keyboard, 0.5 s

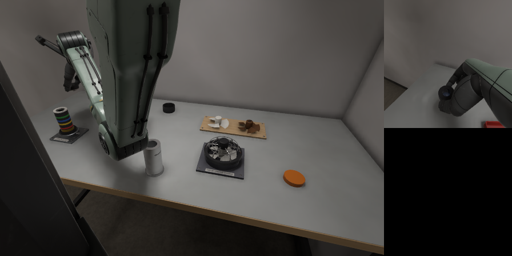R -484 285 762, -56 82 7, 11 -1 99, 24, tips 19 26 149, 20 84 150, 8 54 76, -13 50 68. Base. Camera 1312, 1 54 84, 100 -1 0

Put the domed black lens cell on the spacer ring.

> d33 f6 s97 q3 x15 ring 0 1 -1
